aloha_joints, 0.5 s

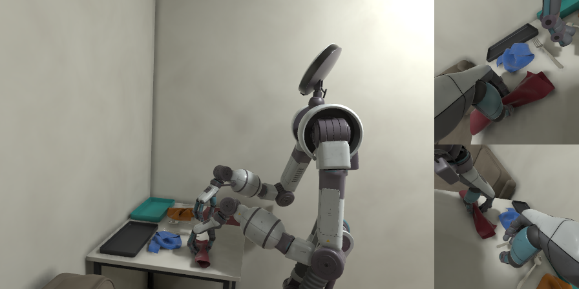R joints 21 22 -26 117 34 -78 -10, 537 -46 103, 0 0 -100, 69 73 0, 30, tips 21 33 153, 30 83 154, 5 83 154. L joints 3 12 -17 120 -10 -78 33, 508 149 25, 0 0 -100, -98 -21 0, 24, tips 22 -38 152, 30 -80 154, 6 -85 154. Torso joints 554. Base. Camera 266 1400 704, 16 -98 -14, -98 -17 6
[0.052, 0.214, -0.302, 2.097, -0.181, -1.361, 0.578, 0.20, 0.022, -0.038, 0.152, 0.030, -0.080, 0.154, 0.006, -0.085, 0.154, 0.363, 0.388, -0.461, 2.046, 0.585, -1.363, -0.167, 0.25, 0.021, 0.033, 0.153, 0.030, 0.083, 0.154, 0.005, 0.083, 0.154, 0.554, 0.000, 0.000, 0.000]

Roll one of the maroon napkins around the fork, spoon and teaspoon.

[0.052, 0.214, -0.303, 2.097, -0.181, -1.361, 0.578, 0.13, 0.022, -0.042, 0.151, 0.030, -0.076, 0.153, 0.006, -0.081, 0.154, 0.363, 0.388, -0.461, 2.047, 0.585, -1.363, -0.167, 0.25, 0.021, 0.033, 0.153, 0.030, 0.083, 0.154, 0.005, 0.083, 0.154, 0.554, 0.000, 0.000, 0.000]
